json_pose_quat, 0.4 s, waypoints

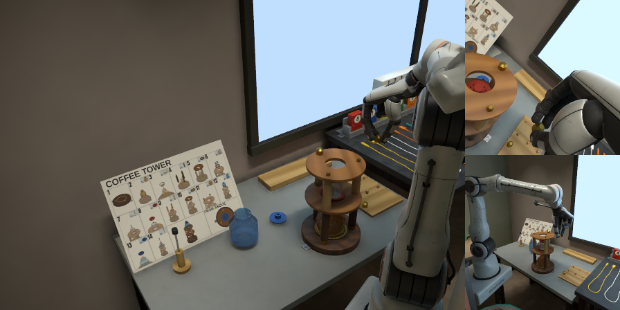R 323 -400 327, 0 -1 -100, 99 -15 0, 11, tips 21 48 176, 33 80 177, 9 82 178, -15 61 80, -31 59 73. Base. Camera -84 663 935, 59 -62 -52, -75 -66 -7
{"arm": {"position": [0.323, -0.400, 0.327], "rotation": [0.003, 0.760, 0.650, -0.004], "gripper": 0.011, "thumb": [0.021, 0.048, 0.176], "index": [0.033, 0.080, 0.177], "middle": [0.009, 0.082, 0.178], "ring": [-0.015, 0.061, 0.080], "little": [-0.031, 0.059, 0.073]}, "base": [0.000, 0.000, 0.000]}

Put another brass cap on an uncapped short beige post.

{"arm": {"position": [0.331, -0.328, 0.373], "rotation": [-0.005, 0.715, 0.699, 0.000], "gripper": 0.000, "thumb": [0.022, 0.059, 0.173], "index": [0.033, 0.077, 0.176], "middle": [0.009, 0.076, 0.176], "little": [-0.030, 0.059, 0.073]}, "base": [-0.001, 0.000, 0.000]}
